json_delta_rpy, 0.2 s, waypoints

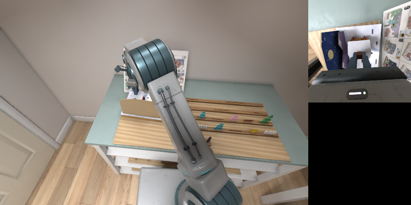R 574 287 951, 1 0 -100, 99 -11 1, 15. Base. Camera 1 154 1542, 64 3 -77, 5 -100 0

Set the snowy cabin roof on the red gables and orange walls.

{"arm": {"position": {"x": 0.1, "y": -0.8, "z": -6.2}, "grip": 0.00}}
